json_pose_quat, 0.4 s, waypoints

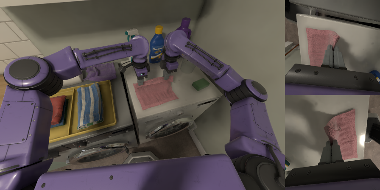R 543 -182 127, 0 1 -100, -98 -19 0, 6. L 513 -29 127, 0 0 -100, 98 19 0, 6. Base. Head -5 55. Camera 123 -6 561, 57 -5 -82, -9 -100 0
{"right": {"position": [0.543, -0.182, 0.127], "rotation": [0.002, -0.772, 0.635, 0.003], "gripper": 0.006}, "left": {"position": [0.513, -0.029, 0.127], "rotation": [0.002, 0.635, 0.773, 0.000], "gripper": 0.006}, "base": [0.000, 0.000, 0.000], "head": [-0.090, 0.959]}

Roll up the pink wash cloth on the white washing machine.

{"right": {"position": [0.581, -0.175, 0.083], "rotation": [0.036, -0.771, 0.635, -0.026], "gripper": 0.004}, "left": {"position": [0.550, -0.022, 0.083], "rotation": [0.030, 0.635, 0.771, 0.035], "gripper": 0.007}, "base": [0.000, 0.000, 0.001]}
